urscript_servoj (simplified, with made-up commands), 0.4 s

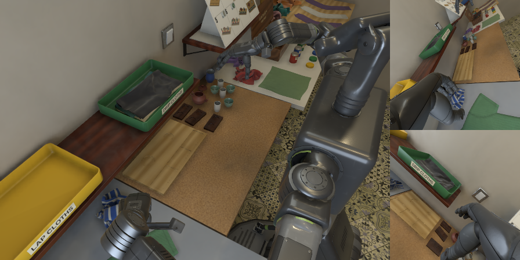R joints 77 71 -52 139 67 -83 55, 382 -228 413, 17 3 -98, 97 18 18, 96, tips 15 -9 123, 21 104 125, 3 104 126, -13 104 122, -28 103 103. L joints 95 97 -92 110 121 -62 -49, 347 393 324, 6 -8 -99, -57 82 -10, 46, tips 15 -16 124, 21 -77 125, 4 -78 125, -13 -78 122, -28 -80 109. Torso joints 374. Base. Camera 50 644 1047, 35 -60 -72, -87 -49 0
right: servoj([1.3429, 1.2340, -0.9127, 2.4238, 1.1732, -1.4456, 0.9566])
right: rq_move(0)
right: set_thumb([0.015, -0.009, 0.123])
right: set_index([0.021, 0.104, 0.125])
right: set_middle([0.003, 0.104, 0.126])
right: set_ring([-0.013, 0.104, 0.122])
right: set_little([-0.028, 0.103, 0.103])
left: servoj([1.6541, 1.6944, -1.6053, 1.9220, 2.1184, -1.0806, -0.8639])
left: rq_move(133)
left: set_thumb([0.015, -0.016, 0.124])
left: set_index([0.021, -0.077, 0.125])
left: set_middle([0.004, -0.078, 0.125])
left: set_ring([-0.013, -0.078, 0.122])
left: set_little([-0.028, -0.080, 0.109])
set_torso([0.374])
set_base([0.000, 0.000, 0.0000])

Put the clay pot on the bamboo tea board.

right: servoj([1.3140, 1.2272, -0.8785, 2.4250, 1.1699, -1.4572, 0.9512])
right: set_thumb([0.015, -0.010, 0.123])
right: set_index([0.021, 0.103, 0.125])
right: set_middle([0.004, 0.103, 0.125])
left: servoj([1.5940, 1.6935, -1.5488, 1.9215, 2.1256, -1.0741, -0.8674])
left: rq_move(132)
left: set_thumb([0.015, -0.017, 0.124])
left: set_middle([0.004, -0.077, 0.125])
set_torso([0.367])
set_base([0.000, 0.000, 0.0001])
